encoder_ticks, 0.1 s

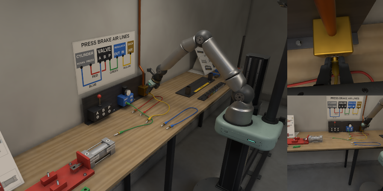R joints 90 40 2 98 -6 13 6, 49 -650 906, 0 -49 -87, -100 0 0, 13. Torso joints 526. Camera 1304 294 1598, -71 -56 -42, -62 78 2
3077,2500,2068,3167,1984,2191,2113,13,526

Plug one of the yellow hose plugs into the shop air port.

3076,2498,2067,3171,1984,2191,2113,0,526
